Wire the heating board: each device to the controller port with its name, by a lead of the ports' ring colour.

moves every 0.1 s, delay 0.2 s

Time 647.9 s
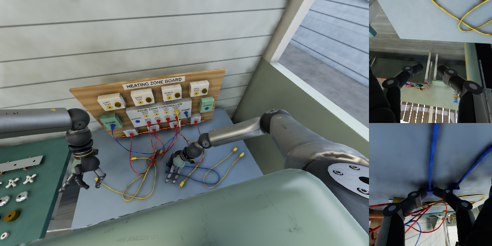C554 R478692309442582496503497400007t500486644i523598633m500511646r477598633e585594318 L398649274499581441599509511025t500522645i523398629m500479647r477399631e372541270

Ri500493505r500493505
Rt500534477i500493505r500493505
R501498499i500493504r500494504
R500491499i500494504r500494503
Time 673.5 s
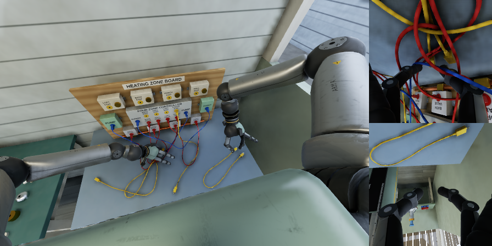C554 R567649317528581448593491537025t500478645i523602629m500521647r477603629e592540325 L460686332538582543424502564028t500524645i523398630m500478647r477398629e377586267

hold
Lm500498500
Lm500498500
hold
L500501499
L500504499t500501500
L500506498500501499500m500497500
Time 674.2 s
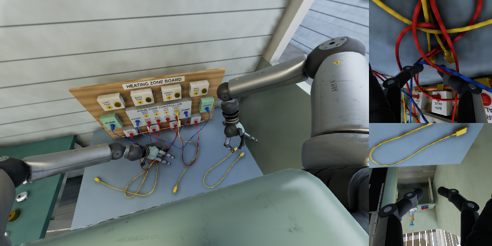C554 R567649317528581448593491537025t500478645i523602629m500521647r477603629e592540325 L460686332538582543424502564023t500521645i523398630m500480647r477398629e377586267

L500507498
L499507497
L499506496
L498505494
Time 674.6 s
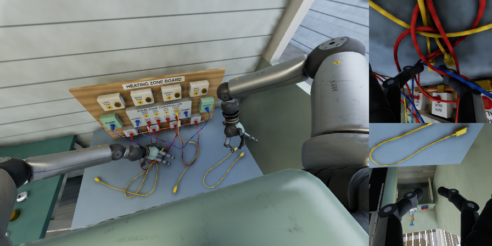C554 R567649317528581448593491537025t500478645i523602629m500521647r477603629e592540325 L460688332539582542424503565023t500522645i523398630m500481646r477398629e378588267

L496504491m500495501
L495504490
L495505489m500494502
L494506489t500499499
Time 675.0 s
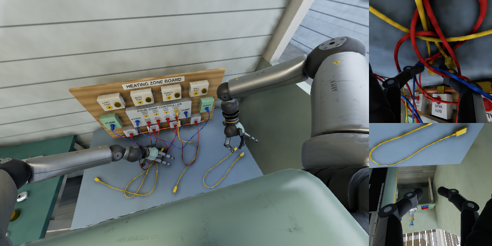C554 R567649317528581448593491537025t500478645i523602629m500521647r477603629e592540325 L459689331540581543424503565024t500523645i523398630m500481646r477398629e377588266

hold
Lt500497500m500500501
Lt500495500m500504500
Lm500505500
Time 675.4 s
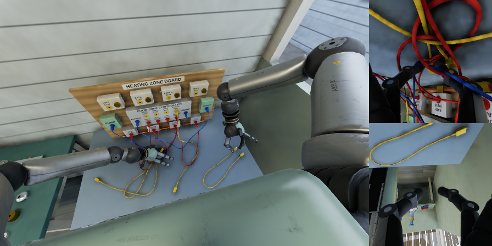C554 R567649317528581448593491537025t500478645i523602629m500521647r477603629e592540325 L459689330540581543424503565025t500522645i523398630m500480647r477398629e376588265

Lt500495500m500504500
Lt500495500m500504500
Lt500501500m500504500
Lt500501500
